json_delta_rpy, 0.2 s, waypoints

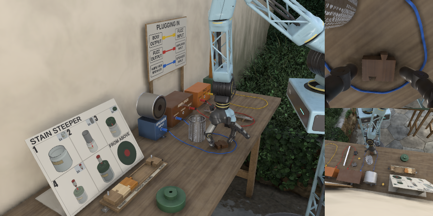R 441 -54 30, -2 -1 -100, -86 -51 3, 69, tips 0 -47 176, 30 124 157, 0 45 178, -30 124 157. Camera 452 1069 690, 21 -89 -40, -97 -22 -3

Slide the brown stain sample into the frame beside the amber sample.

{"arm": {"position": {"x": 0.0, "y": 0.1, "z": 0.0}, "rotation": {"roll": -0.4, "pitch": 0.2, "yaw": 0.0}, "grip": 0.39, "thumb": {"thumb_x": 0.0, "thumb_y": 4.9, "thumb_z": 0.0}, "index": {"index_x": 0.0, "index_y": 0.3, "index_z": -0.3}, "middle": {"middle_x": 0.0, "middle_y": -4.9, "middle_z": 0.0}, "ring": {"ring_x": 0.0, "ring_y": -0.1, "ring_z": 0.1}}}
